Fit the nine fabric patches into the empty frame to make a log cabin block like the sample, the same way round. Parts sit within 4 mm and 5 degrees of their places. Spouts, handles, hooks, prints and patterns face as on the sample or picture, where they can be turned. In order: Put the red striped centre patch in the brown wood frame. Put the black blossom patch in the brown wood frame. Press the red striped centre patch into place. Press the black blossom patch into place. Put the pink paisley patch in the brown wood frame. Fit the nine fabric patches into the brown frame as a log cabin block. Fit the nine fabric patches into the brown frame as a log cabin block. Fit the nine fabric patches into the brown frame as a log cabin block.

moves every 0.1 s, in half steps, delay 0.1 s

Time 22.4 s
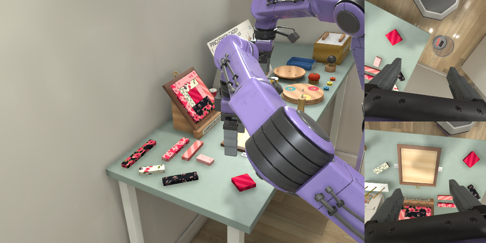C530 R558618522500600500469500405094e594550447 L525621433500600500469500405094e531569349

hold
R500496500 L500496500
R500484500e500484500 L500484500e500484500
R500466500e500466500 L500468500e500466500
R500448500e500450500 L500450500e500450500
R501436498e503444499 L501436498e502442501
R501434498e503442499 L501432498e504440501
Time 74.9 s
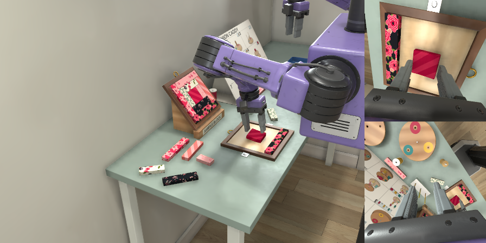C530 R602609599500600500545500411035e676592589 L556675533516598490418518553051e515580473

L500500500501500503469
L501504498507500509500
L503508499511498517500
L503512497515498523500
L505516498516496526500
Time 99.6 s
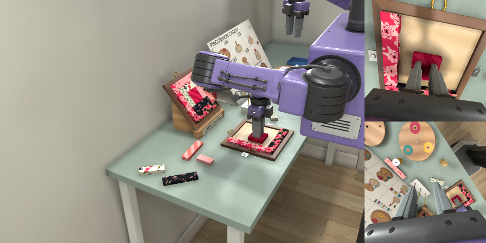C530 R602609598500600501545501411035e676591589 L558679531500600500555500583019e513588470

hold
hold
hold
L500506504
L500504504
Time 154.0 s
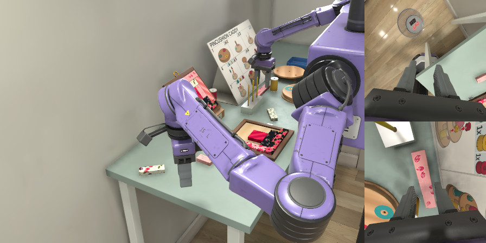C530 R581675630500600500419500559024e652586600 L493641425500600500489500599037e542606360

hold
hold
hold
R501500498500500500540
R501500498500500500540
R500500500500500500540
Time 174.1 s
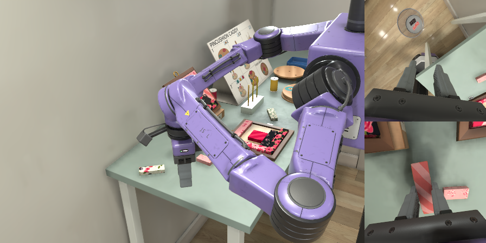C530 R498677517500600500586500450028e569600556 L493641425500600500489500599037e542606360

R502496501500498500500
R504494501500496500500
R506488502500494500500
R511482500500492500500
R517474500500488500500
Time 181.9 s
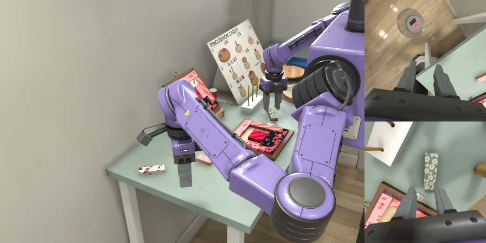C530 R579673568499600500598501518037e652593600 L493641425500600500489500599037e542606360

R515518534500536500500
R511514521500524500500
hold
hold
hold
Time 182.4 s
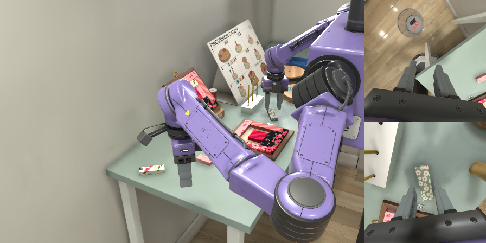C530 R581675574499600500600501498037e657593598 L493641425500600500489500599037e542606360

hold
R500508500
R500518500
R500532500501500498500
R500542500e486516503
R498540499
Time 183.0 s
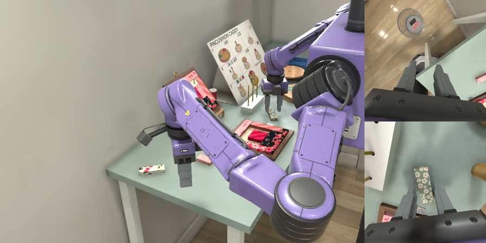C530 R581679574500600500600500498037e656593599 L493641425500600500489500599037e542606360

R500534500498500499500
R500520500
hold
hold
hold
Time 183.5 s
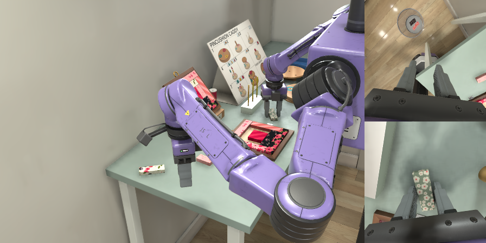C530 R581684574500600500600500498037e654595599 L493641425500600500489500599037e542606360

hold
hold
R498500499502500501500
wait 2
R500500500
hold
R500500500500500500491
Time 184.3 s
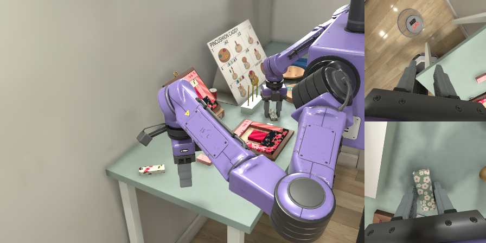C530 R581684574500600500600500498037e653595599 L493641425500600500489500599037e542606360

hold
hold
hold
R500498500
R500494500
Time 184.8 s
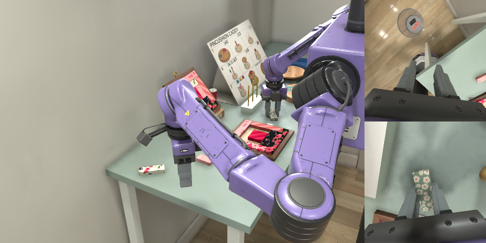C530 R581684574500600501600500498028e653595599 L493641425500600500489500599037e542606360

R502488501
R500482500
R500478500
R500476500
R500480500
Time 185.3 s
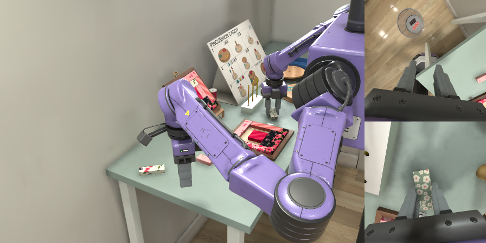C530 R581681574500600501600500498028e654595599 L493641425500600500489500599037e542606360

hold
hold
R500498500
hold
hold
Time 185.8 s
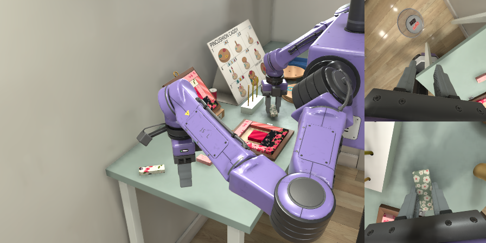C530 R581679574500600500600500498028e655594599 L493641425500600500489500599037e542606360

R501496498
R500494496498498499500
R494488489498494499500
R488484482500490500500
R481476473500484500500
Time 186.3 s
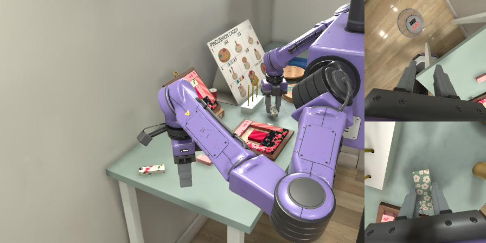C530 R580678573500600500600500500028e655594599 L493641425500600500489500599037e542606360

R478472463500478500500
R471470452500472500500
R466474444500468500500
R458480432500462500500e429508511
R452488425500458500500e415514508
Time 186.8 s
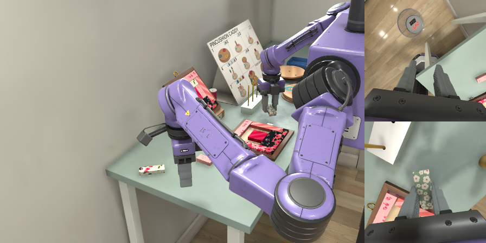C530 R575672564500600500598500517028e648594601 L493641425500600500489500599037e542606360

R450494418500454500500e404514503
R447498417499452502500e400516497
R446500414499452502500e394514491
R446500414499452502500e394514484
R446500412500452500500e391514477
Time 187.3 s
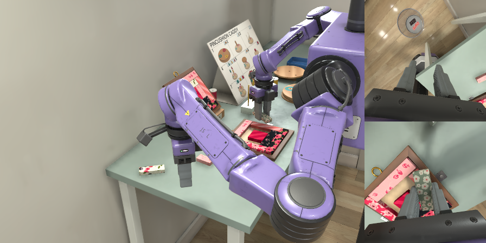C530 R564671548500600500588500548028e628596601 L493641425500600500489500599037e542606360

R449502416498452499500e398516471
R452504421498454499500e407516468
R457506429500458500500e422516469
R463508440499464502500
R470510450499470502500
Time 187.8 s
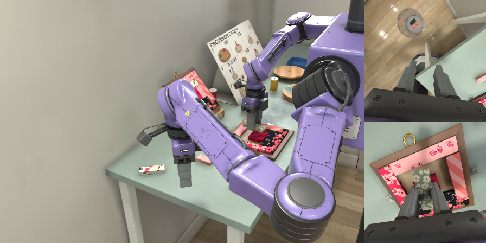C530 R554672532501600500568499574028e608599595 L493641425500600500489500599037e542606360

R476510463499476502500
R483512472500482500500
R488510482500488500500
R494508489
hold
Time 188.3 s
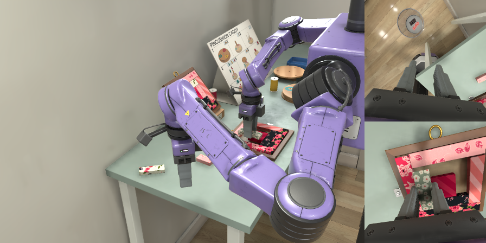C530 R550674525500600500556499583028e599601591 L493641425500600500489500599037e542606360

hold
hold
R500504500
R500508500
R500514500500498500500
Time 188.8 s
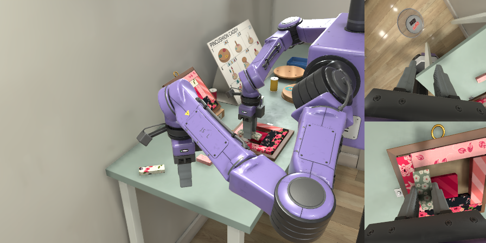C530 R550675524500600500555500583028e598602590 L493641425500600500489500599037e542606360

R502518501
R502518501
R500516500
R500510500499500502500
R500506500499500502506
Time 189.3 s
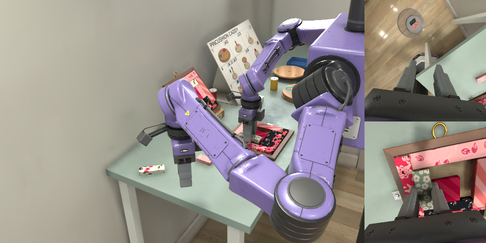C530 R550678524500600500555500584028e598603590 L493641425500600500489500599037e542606360

Re506506502
hold
hold
hold
hold
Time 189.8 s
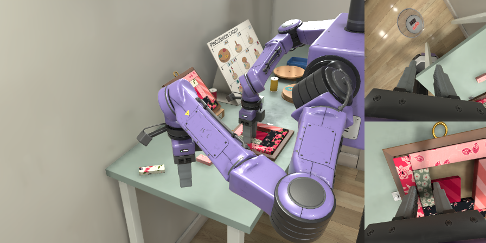C530 R550679524499600500555500584034e599604590 L493641425500600500489500599037e542606360

hold
R500496500
R500492500
R500486500
R500480500
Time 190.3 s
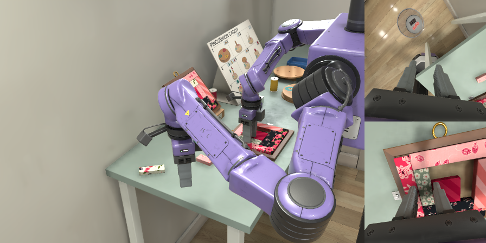C530 R550678524499600500555500584034e599604590 L493641425500600500489500599037e542606360

hold
hold
R500496500
hold
hold
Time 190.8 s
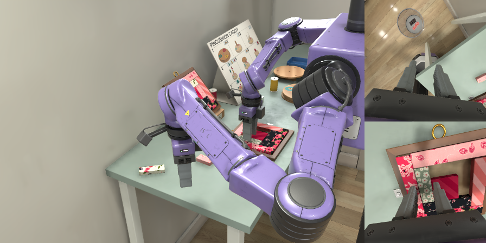C530 R550676524499600500555500584034e599602590 L493641425500600500489500599037e542606360

hold
R491492494
R477486487e478500485
R449480471500502500500e456500470
R422480457501504498503e435500453
R402486444500506500500e419500434
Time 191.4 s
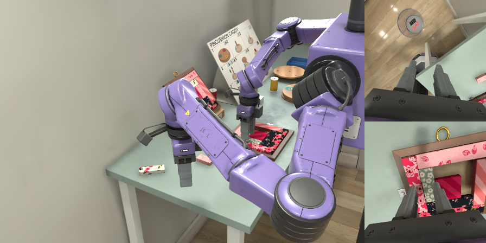C530 R546674523500600500555500584034e596602588 L493641425500600500489500599037e542606360

R389492437500506500500e415502421
R386496434500506500500e418506412
R386500434e422508403
R388504435499506502500e432512400
R395510439e443514400
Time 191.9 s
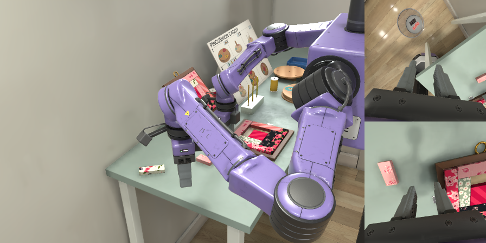C530 R525672511501600501558499581037e579603573 L493641425500600500489500599037e542606360

R416516452499504502500
R442518467
R469514481499502502500
R486508492
hold
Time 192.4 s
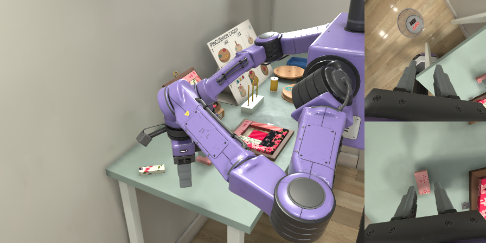C530 R509675501501600500560499580037e570605556 L493641425500600500489500599037e542606360

hold
hold
R499508502
R499518502
R499532502
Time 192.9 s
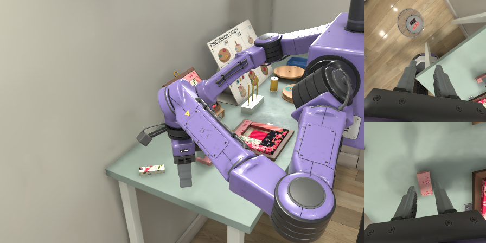C530 R508676501500600500560500580037e570605556 L493641425500600500489500599037e542606360

R500540500
R500540500e504526491
R500534500
R500522500
hold
